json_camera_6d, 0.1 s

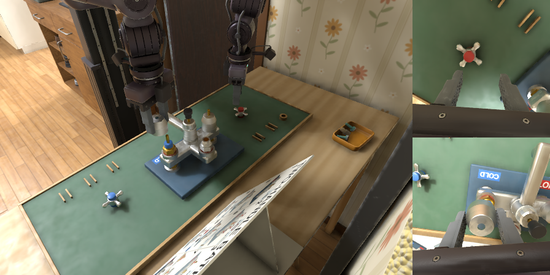R -118 -36 642, 3 75 66, 51 -58 63, 42. L 101 -134 856, 3 75 66, -20 65 -73, 52. Base. Camera 580, -4 -75 -66
{"right": {"position": [-0.118, -0.036, 0.642], "rotation": [-0.858, -0.320, 0.402, 0.513, -0.578, 0.635], "gripper": 0.042}, "left": {"position": [0.101, -0.134, 0.856], "rotation": [0.979, 0.111, -0.172, -0.202, 0.652, -0.731], "gripper": 0.052}, "base": [0.000, 0.000, 0.000]}

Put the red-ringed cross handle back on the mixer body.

{"right": {"position": [-0.102, -0.034, 0.647], "rotation": [-0.879, -0.291, 0.377, 0.475, -0.595, 0.648], "gripper": 0.033}, "left": {"position": [0.114, -0.127, 0.883], "rotation": [0.994, 0.038, -0.098, -0.099, 0.662, -0.743], "gripper": 0.052}, "base": [0.000, 0.000, 0.000]}
